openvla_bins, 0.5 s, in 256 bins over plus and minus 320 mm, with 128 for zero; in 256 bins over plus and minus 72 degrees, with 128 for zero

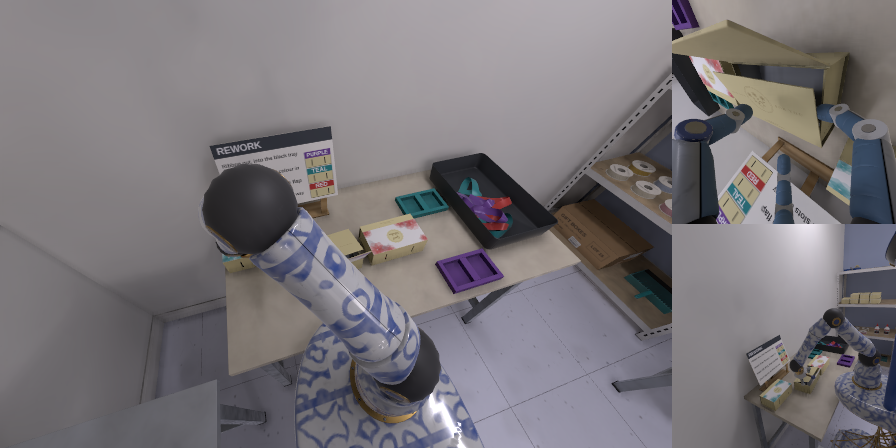R -95 80 772, 53 18 83, -84 3 54, 80, tips 0 -48 147, 42 24 147, -41 24 147. Base. Camera 774, 0 -62 -78

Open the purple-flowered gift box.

119 93 127 128 128 128 144 128 128 128 129 128 128 128 128 128 128 128 128
